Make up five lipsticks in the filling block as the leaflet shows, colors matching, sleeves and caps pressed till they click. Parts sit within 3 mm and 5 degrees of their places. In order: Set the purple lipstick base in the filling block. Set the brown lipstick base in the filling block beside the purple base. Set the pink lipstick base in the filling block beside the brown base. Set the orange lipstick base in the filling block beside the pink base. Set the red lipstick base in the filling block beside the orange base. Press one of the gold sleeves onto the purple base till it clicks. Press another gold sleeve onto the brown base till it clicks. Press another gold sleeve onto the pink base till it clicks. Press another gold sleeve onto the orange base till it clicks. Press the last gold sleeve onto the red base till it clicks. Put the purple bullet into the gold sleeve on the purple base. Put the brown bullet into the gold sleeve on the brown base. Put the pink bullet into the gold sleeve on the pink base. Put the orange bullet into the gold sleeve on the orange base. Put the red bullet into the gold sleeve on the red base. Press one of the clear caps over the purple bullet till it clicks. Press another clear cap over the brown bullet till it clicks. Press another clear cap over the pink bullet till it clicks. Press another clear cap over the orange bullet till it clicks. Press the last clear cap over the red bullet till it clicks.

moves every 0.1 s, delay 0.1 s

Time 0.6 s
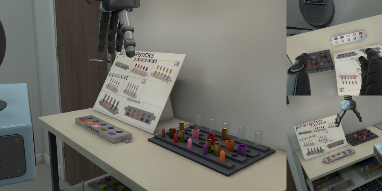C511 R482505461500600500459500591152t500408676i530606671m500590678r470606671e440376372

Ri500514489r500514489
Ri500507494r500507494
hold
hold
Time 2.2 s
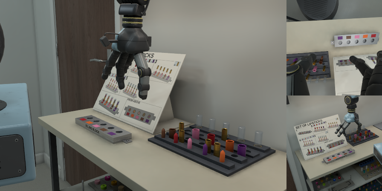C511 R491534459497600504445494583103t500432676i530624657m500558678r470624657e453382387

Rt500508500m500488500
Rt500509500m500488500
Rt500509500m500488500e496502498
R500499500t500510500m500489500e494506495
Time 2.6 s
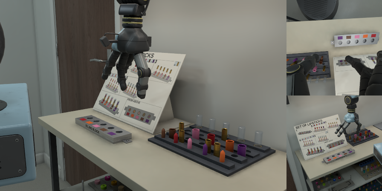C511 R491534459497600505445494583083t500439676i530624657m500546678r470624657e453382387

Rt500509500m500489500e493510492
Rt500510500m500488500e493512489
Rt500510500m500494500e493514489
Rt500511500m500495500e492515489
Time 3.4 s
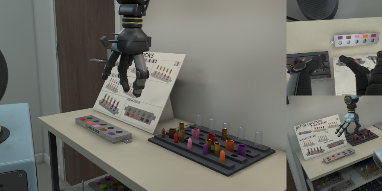C511 R491534459497600505445494583038t500464676i530624657m500526678r470624657e448391380

Rt500501500i500501500m500499500r500501500
Rt500502500m500502501
Rt500504499i500499501m500497499r500499501
Rt500513496i500495504m500482493r500495504
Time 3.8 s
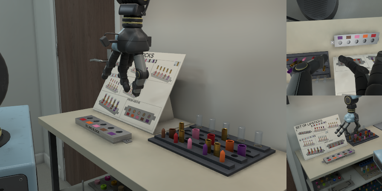C511 R490534459497600505445494583032t500469676i530625657m500524678r470625657e448392379

Rt500501500i500501499m500502500r500501499
Rt500499501i500504496r500504496
R501500499i500505496m500512504r500505496 B500500501
R502500499i500505496r500505496 B500500503
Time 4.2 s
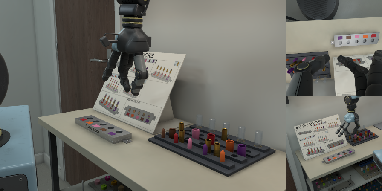C511 R490534459497600505445494583026t500473675i530622660m500522677r470622660e448392379

R503500498i500503497r500503497 B500500506
R503500498500501500500i500501499r500501499 B500500508
R504500497i500501499r500501499 B500500511
R505500496500502500500 B500500513
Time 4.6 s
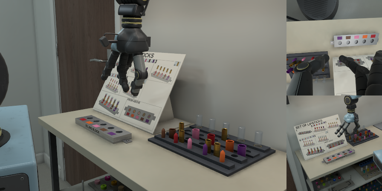C511 R490534460497600505445494583030t500472675i530623659m500525678r470623659e447392380

R507500495500502500500 B500500515
R509500494500502499500 B500500517
R511500493500503499500 B500500519
R513500491500503500500 B500500521
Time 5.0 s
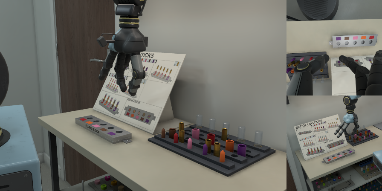C511 R488534461497600505443495582030t500472675i530623659m500525678r470623659e446392380

R514500490500504500500 B500500522
R516500489500504500500 B500500524
R516499489500504500500 B500500525
R518500489500504500500 B500500526
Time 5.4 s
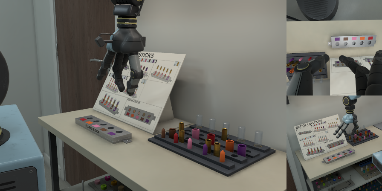C511 R486534462497600505442494581030t500472675i530623659m500525678r470623659e445392381

R519500488500505500500 B500500526
R520500487500505500500 B500500526
R520500486500505500500 B500500525
R521500486500505500500 B500500525
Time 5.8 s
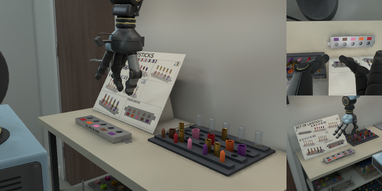C511 R485534463496600505442494581030t500472675i530623659m500525678r470623659e444392382

R520500487499505500500 B500500525
R520500487499505499500 B500500524
R519500487500504499500 B500500523
R519500487500504500500 B500500521
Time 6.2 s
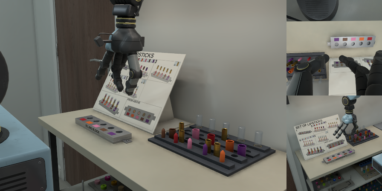C511 R485534463497600504442495581030t500472675i530623659m500525678r470623659e443392383

R518499488500505500500 B500500520
R517500489500505500500 B500500518
R516500489500504500500 B500500516
R515500490500503500500 B500500514
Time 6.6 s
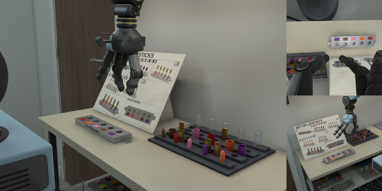C511 R486534462497600505443494582030t500472675i530623659m500525678r470623659e442391383

R513500492500503500500 B500500512
R511500493500503500500 B500500509
R510500493 B500500506
R509500494500502499500 B500500504
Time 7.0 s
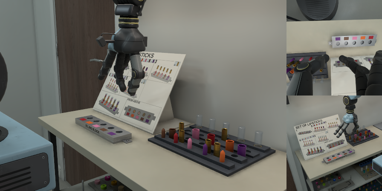C511 R488534461496600505443494582030t500472675i530623659m500525678r470623659e442391384

R507500495
R504500497500502500500
R503500497
R503500498
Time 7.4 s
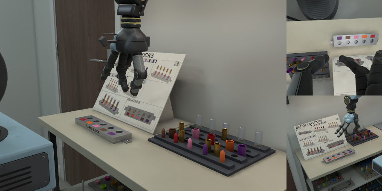C511 R489534460497600505444494583030t500472675i530623659m500525678r470623659e442391383

hold
hold
hold
hold
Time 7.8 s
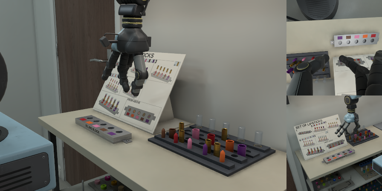C511 R490534460497600505445494583030t500472675i530623659m500525678r470623659e442391383

hold
R500499500e499503497
Re498505496
Re497508494
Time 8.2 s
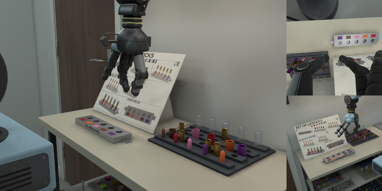C511 R490534460497600505445494583030t500472675i530623659m500525678r470623659e442392383

Re496509494
Re495511493
Re495512492
Re495514491
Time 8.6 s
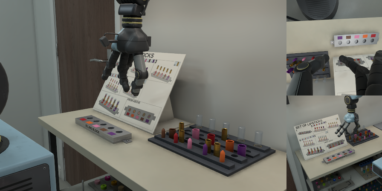C511 R490534460497600505445494583030t500472675i530623659m500525678r470623659e441395380

Re495516490
Re494518489
Re494519489
Re494520490
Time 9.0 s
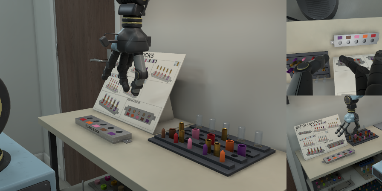C511 R490534460497600505445494583030t500472675i530623659m500525678r470623659e439401376

Re494520490
Re495520490
R501500501e495520491
Re495520491
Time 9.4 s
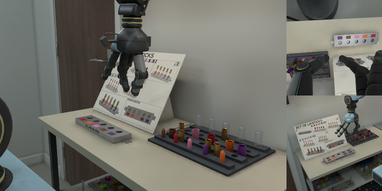C511 R490534460497600505445494583030t500472675i530623659m500525678r470623659e436409372

Re495521492
Re496521492
Re496521492
Re496521492
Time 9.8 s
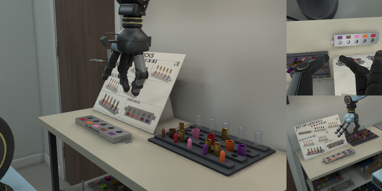C511 R490534460497600505445494583030t500472675i530623659m500525678r470623659e435417369

Re496521493
Re496521494
Re497521494
Re497521494
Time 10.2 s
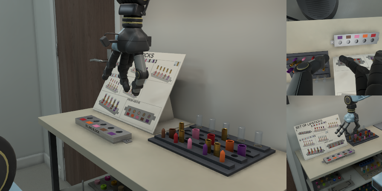C511 R490534460497600505445494583030t500472675i530623659m500525678r470623659e433426366

Re497520495
Re498517497
R500501501e499513498
Re500510499
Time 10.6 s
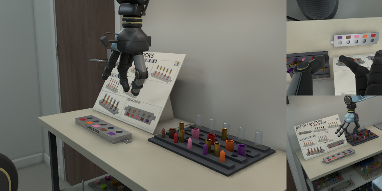C511 R490534460497600505445494583030t500472675i530623659m500525678r470623659e432433363

hold
Re499505499
hold
hold
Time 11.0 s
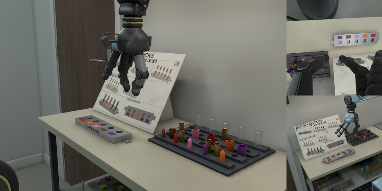C511 R490534460497600505445494583030t500472675i530623659m500525678r470623659e432436363

hold
R500501499
hold
hold
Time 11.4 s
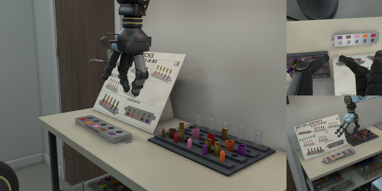C511 R490534460497600505445494583030t500472675i530623659m500525678r470623659e431437363

R515501497
R531501494500499500500
R547502491500498500500
R553503489500497500500
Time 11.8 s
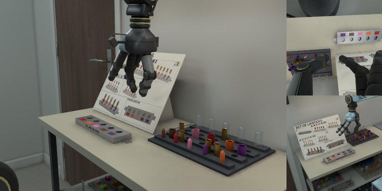C511 R498534458497600505444494583030t500472675i530623659m500525678r470623659e433437364

R558503488500497500500
R559503487500497500500
R559503487500497499500
R558503488500497499500
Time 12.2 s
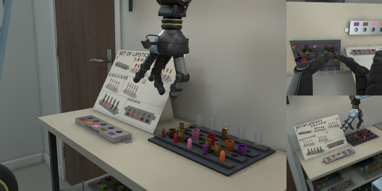C511 R521535454496600505441494580030t500472675i530623659m500525678r470623659e441439373

R559503488500498499500
R557503489500498499500
R548503490500498499500
R537502492500498499500
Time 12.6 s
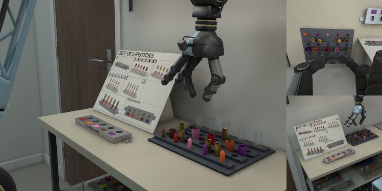C511 R544536450496600504438494578030t500472675i530623659m500525678r470623659e453443382

R522501495
R511500497
R503500500
hold
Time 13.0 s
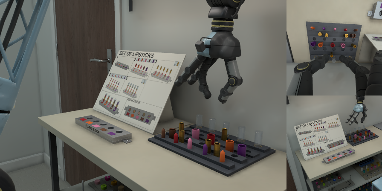C511 R552536448496600504437494577030t500472675i530623659m500525678r470623659e459445385

R500501500
hold
hold
hold
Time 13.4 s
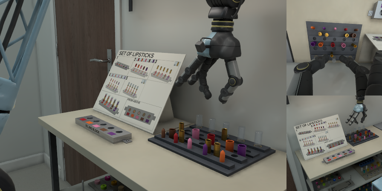C511 R553537448497600504437495577030t500472675i530623659m500525678r470623659e459445385

R483497485500498500500
R466495469500496500500
R455494454500494500500
R463499453500491500500
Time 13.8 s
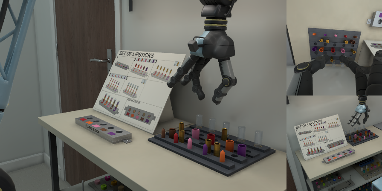C511 R544535440497600504434495575030t500472675i530623659m500525678r470623659e454443380

R493507459500482501500
R527511470500474501500
R554520486499470501500
R560525497499469501500
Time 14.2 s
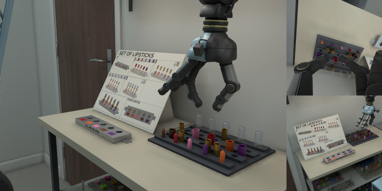C511 R542537427496600504419494559030t500472675i530623659m500525678r470623659e447440370

R553533500500469500500
R543539499500469499500
R525539498500475499500
R512533499500482499500
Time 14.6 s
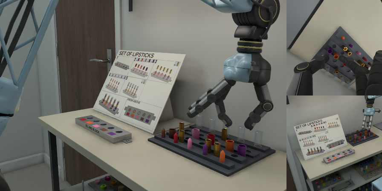C511 R565552426494600501401494515030t500472675i530623659m500525678r470623659e467447381

R504523499500491499500
R501512500
R500504501
hold
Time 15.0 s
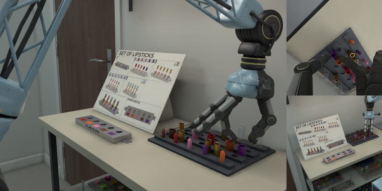C511 R567560426494600500400494503030t500472675i530623659m500525678r470623659e472449383

hold
hold
hold
R500506499e500501504
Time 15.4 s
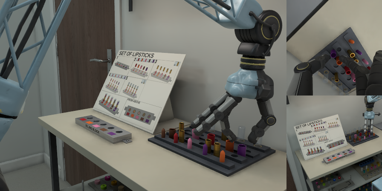C511 R567560426494600500400494503030t500472675i530623659m500525678r470623659e472449383

R500512499
R500515500
R501512500t500501500i500502498m500498500
R500509500t500504500m500495500
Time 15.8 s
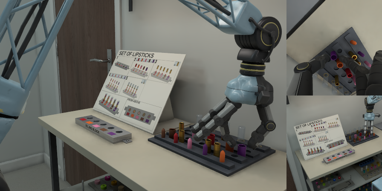C511 R567564426494600500400494504030t500472675i530623659m500525678r470623659e472450385

R500506500
R500503500t500504500m500495500
R500501500t500504500m500495500
Rt500504500m500495500
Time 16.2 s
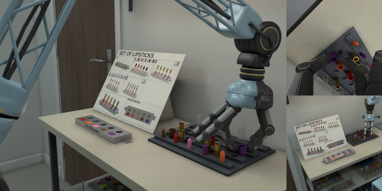C511 R567566426494600500400494504021t500476675i530622659m500520678r470623659e473451385

Rt500501500m500498499
Rt500503499i500501499m500493497r500499500
Rt500507497i500496503m500487494r500496504
Rt500509497i500493506m500486495r500492506
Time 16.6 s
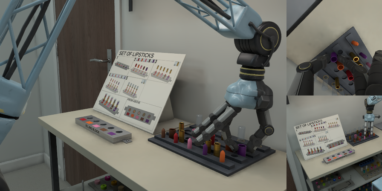C511 R567566426495600500400495504019t500477676i530622660m500519678r470622659e473451385

R500493500i500492506m500486495r500492506
R500481500i500494504r500492506
R491472505500501500500i500495503r500492505
R474472513500503500500i500494504r500493504
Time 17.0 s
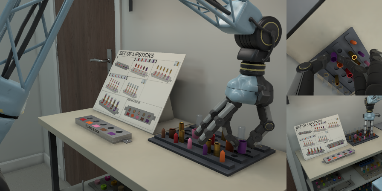C511 R567562426495600500400495504017t500478675i530611668m500517677r470611668e472450384

R456477522500505500500t500509497i500493504r500495503
R445484526500506500500i500493504r500493504
R441491528500505500500
R438494530500505501500i500495502
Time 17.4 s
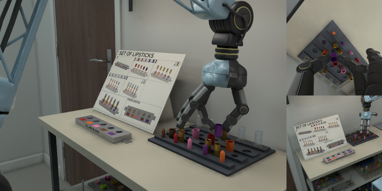C511 R549554434495600501401495510017t500478675i530603673m500517677r470603673e461445380

R437496531500505501500i500496502r500497501
R437498531500505501500i500496502
R437500530500505501500i500495502r500497501
R437500531500505501500i500496501r500496501
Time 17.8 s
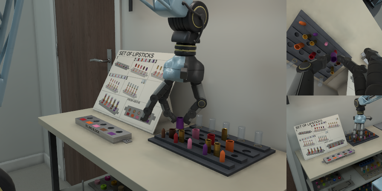C511 R524553445495600501402495517017t500478675i530598675m500517677r470598675e448440375

R438502531500505501500
R438504530500504501500
R440507528500504501500
R444509527501505500500
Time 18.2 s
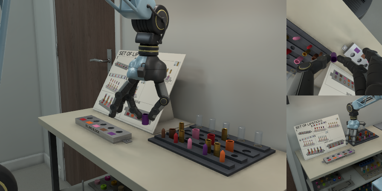C511 R501554455495600501403495523017t500478675i530595676m500517677r470594676e439439372

R454512523501505500500
R465514517501504501500
R480514510500503501500
R491511505
